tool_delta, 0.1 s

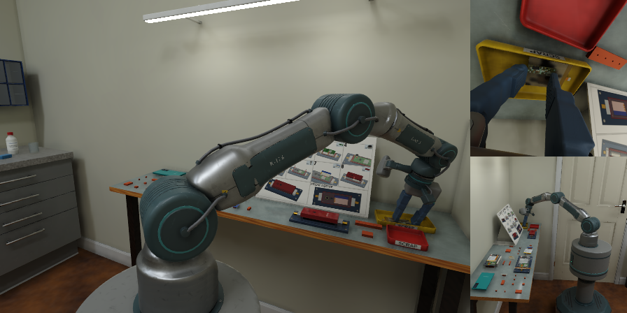R 544 380 811, -10 95 29, -91 -21 35, 37. Base. Camera 405, 0 22 98, 100 -1 0

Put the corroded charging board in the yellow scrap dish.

R501500501500500500510 B500500500
